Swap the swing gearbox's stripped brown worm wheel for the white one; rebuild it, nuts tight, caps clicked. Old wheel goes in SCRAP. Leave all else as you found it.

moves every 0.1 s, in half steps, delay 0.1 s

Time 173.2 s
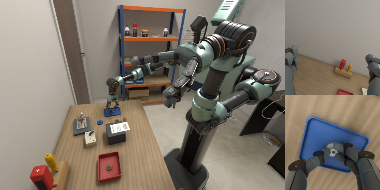C531 R446673480495600496423493437006t500488645i512510646m488512647e513604530 L504528322414531460455488589126t500575645i512426647m488426647e563588360

R499462502500502500500t500505498m500495498
R489450507500506500500i500498499
R476452513500512500500
R462456518500522500500
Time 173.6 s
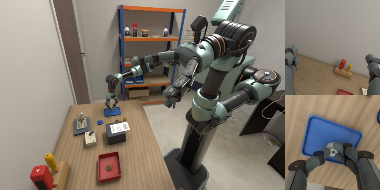C531 R444665481494600496420493440006t500488645i512509646m488512647e509598533 L504528322414531460455488589126t500575645i512426647m488426647e563588360

R454464522500532500500
R447468523500536500500
R441466528500538500500
R439464529500538500500
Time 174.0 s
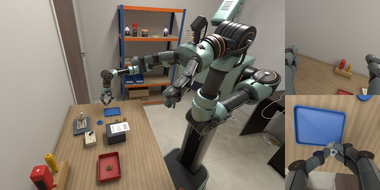C531 R432658486494600497408493462006t500488645i512509646m488512647e505598528 L504528322414531460455488589126t500575645i512426647m488426647e563588360

R439466529500538500500
R439466529502538501500
R441466528501536503500
R449470524501532503500i500498499m500495498
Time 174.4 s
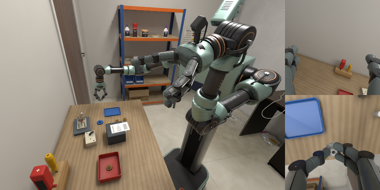C531 R418651492494600499401494489006t500488645i512509646m488512647e498599518 L504528322414531460455488589126t500575645i512426647m488426647e563588360

R461476520501526503500t500506498i500497499m500494498
R480484510502514501500
Rt500504499i500499500m500496499
hold
